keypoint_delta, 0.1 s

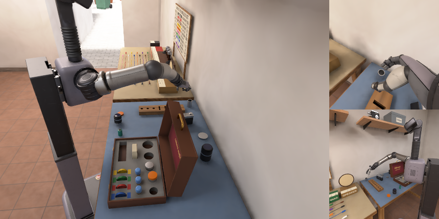R 145 657 1235, -9 86 50, 99 2 15, 48, tips 12 9 105, 20 70 105, 5 70 105, -8 34 55. Base. Camera 803, 2 56 83, 100 -4 0

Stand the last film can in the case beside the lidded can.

R521542479526486535519483514t500500500r500500500 B500500500
